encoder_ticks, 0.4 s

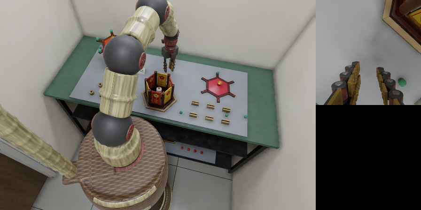R joints 30 39 38 63 -1 39 133, 607 -333 77, -1 -1 -100, -31 95 0, 30. Torso joints 344. Base. Camera -259 -82 1039, 52 -11 -84, -19 -98 2
2388,2496,2484,2770,2042,2487,3557,30,344,0,0,2048

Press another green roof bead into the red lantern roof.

2309,2468,2508,2810,2048,2455,3630,30,344,0,0,2048
